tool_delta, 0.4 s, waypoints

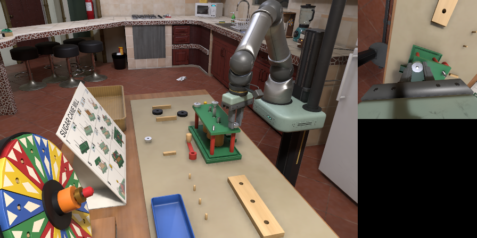R 206 438 842, 0 100 0, -81 0 -59, 27. Base. Camera 592, 0 45 90, 100 -1 0

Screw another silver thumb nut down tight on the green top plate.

R501501501500500604494 B500500500
